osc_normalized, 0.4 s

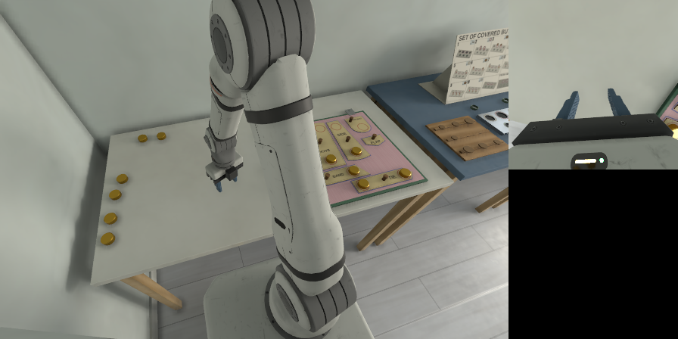R 461 94 68, 5 2 -100, 43 -90 0, 54. Base. Camera -4 129 718, 60 -17 -78, -28 -96 0

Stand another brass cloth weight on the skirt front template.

[-0.099, 0.605, -0.002, 0.016, -0.026, 0.402, 0.01, 0.000, 0.000, 0.000]
